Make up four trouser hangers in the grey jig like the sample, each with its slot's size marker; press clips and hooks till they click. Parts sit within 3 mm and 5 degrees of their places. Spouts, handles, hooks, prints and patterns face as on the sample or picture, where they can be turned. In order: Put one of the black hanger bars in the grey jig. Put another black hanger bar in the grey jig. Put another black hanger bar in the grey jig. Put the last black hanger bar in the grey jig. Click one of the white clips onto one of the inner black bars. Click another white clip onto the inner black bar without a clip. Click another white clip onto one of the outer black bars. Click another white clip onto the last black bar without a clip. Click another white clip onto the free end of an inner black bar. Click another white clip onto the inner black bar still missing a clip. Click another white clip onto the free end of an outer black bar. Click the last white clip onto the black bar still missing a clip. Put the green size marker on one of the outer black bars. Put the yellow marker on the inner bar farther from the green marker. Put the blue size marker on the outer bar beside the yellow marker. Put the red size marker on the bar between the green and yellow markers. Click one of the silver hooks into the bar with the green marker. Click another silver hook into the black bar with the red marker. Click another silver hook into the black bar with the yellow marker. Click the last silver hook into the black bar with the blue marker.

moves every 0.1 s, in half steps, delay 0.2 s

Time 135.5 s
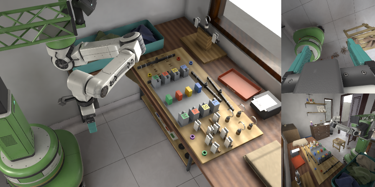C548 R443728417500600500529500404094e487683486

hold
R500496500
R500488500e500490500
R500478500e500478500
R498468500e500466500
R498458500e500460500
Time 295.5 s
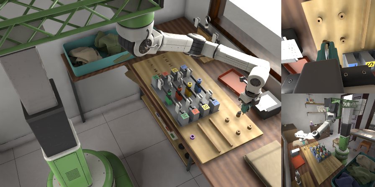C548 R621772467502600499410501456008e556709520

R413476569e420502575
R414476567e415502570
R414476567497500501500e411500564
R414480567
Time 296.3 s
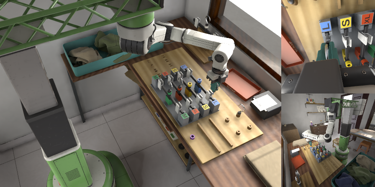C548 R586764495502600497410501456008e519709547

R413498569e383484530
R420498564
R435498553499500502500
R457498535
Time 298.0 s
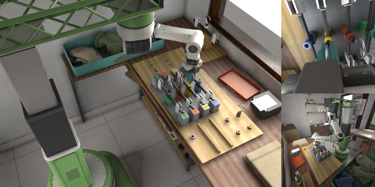C548 R563770513503600495410500456008e487708552

R500522500
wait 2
R500510500
R500502500500500500518
R500500500
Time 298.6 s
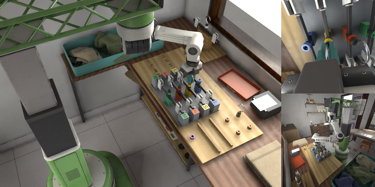C548 R563772513503600495410500456008e487709552

hold
hold
hold
hold
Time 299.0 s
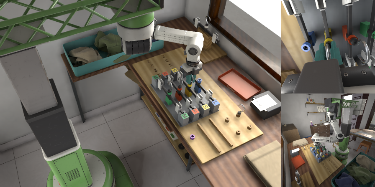C548 R563772513503600495410500456025e487709552

R502500496
R512500475
R527500449
R543502430502500501500
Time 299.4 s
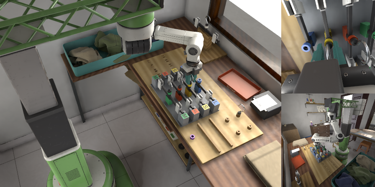C548 R564772512503600495410500456026e488710551

R555502422
R568502424502500501500
R576502430
R582502440502500501500
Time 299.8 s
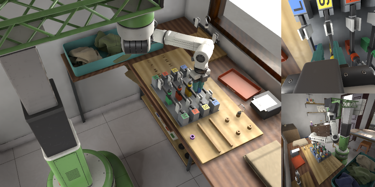C548 R575772497502600496410500456026e506715547

R588502447
R591502453503498499500
R593502458503498499500
R597502465e592480456
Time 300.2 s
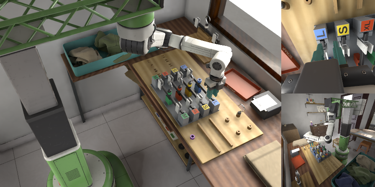C548 R593773485501600497410500456026e528716538

R599502470502500501500
R600502473
R596502475
R582502482501500498500
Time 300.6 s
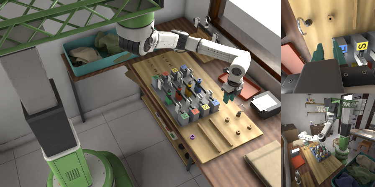C548 R613774478500600499411499455026e547712528

R564504487
R537502493
R513500500501500498500
hold
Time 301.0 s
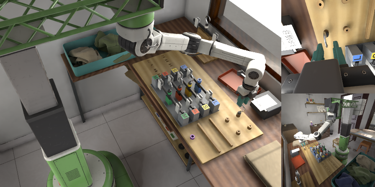C548 R626774474500600499411499455026e557709519

hold
R501522503501500498492
R499544502
R497560501502502501500
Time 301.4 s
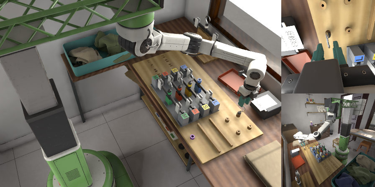C548 R627776475501600499411500455026e557709519

R498560499
R500554500
R500542500
R499524502
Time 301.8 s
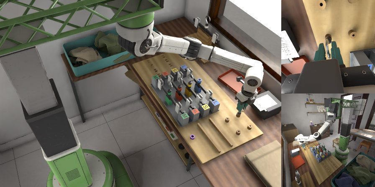C548 R627788475500600500410500456018e556714515

hold
hold
R500500500500500500482
hold
hold
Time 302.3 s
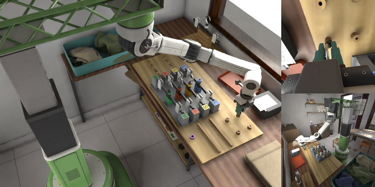C548 R626791475500600500410500456018e555715514

hold
hold
hold
hold
hold
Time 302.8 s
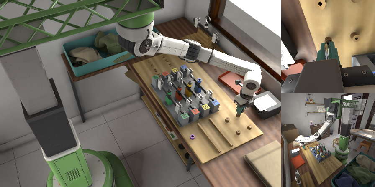C548 R626791475500600500410500456008e555715514

R500494500e502492505
R500468500e502484514
R496442503e499476524
R480430519
R457434539498500499500
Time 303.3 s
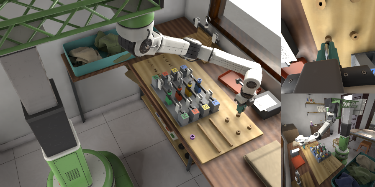C548 R626785475500600500410500456008e556713517

R439448557
R428462565
R425470568497500501500e422498569
R422472569
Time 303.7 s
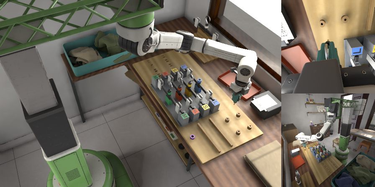C548 R615774486502600499410501456008e544711530

R424472570
R422472569497502501500
R424472570
R424472570498500499500
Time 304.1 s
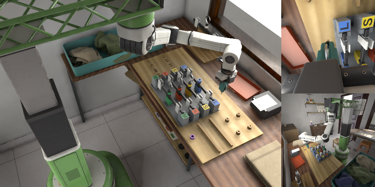C548 R599768500502600498410501456008e527711543

R424476570e408484538
R425482568
R436490558497500501500
R452498544
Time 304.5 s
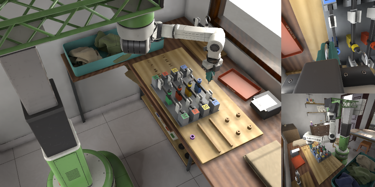C548 R583763515503600497410501456008e507708551

R473500525
hold
hold
hold
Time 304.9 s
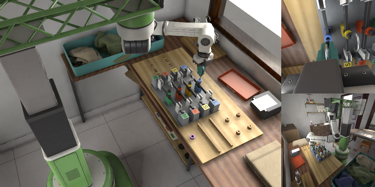C548 R577763521502600496410500456008e498708552

R499510502
R501520503
R500524500
R501522498
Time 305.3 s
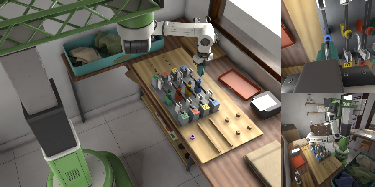C548 R577765521502600496410500456008e498709552

R500524500
R500526500
R500528500
R500528500
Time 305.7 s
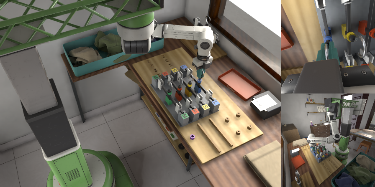C548 R577770521502600496410500456008e498711550

R500522500
hold
hold
hold
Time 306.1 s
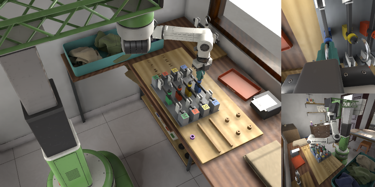C548 R577772521502600496410500456008e498712550

R500512500
R500502500498500499518
hold
R500500500498500499500
hold
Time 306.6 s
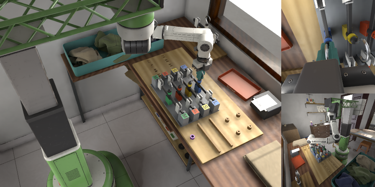C548 R577772521502600496410500456008e498712550

R498500499
hold
R500494500
R500466500
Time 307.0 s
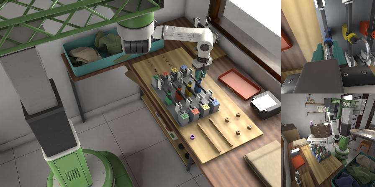C548 R577772521502600496410500456026e497712550

R500434500
R493408501e507454523
R482400500502500501534
R452412503504500502500
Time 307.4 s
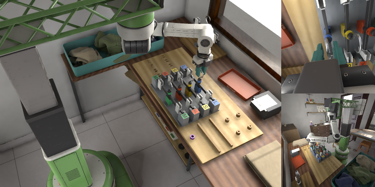C548 R576760521502600496410500456026e498707553

R424432506505500503500e444450524
R419450507505500503500e435440524
R433466505e446452516
R461484503501500503500e466480506
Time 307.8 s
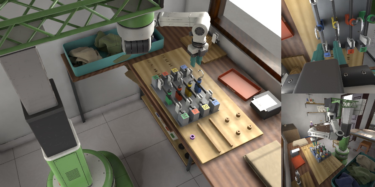C548 R564745522502600500410501456032e489696558

hold
R498498499
hold
hold
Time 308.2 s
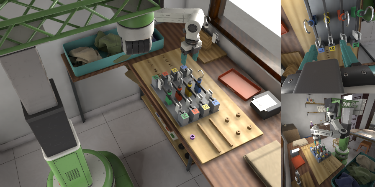C548 R559743523501600500410500456060e485693558

hold
hold
hold
hold
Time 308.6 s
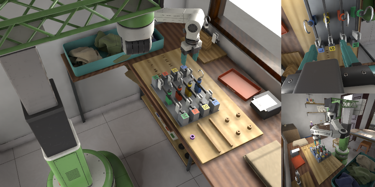C548 R559743522500600500410500456060e485693558

R500500500
hold
hold
hold
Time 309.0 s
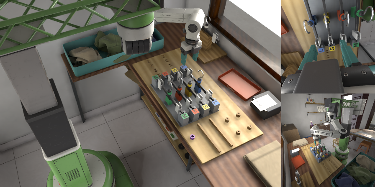C548 R559743523500600500410500456060e485693559

done
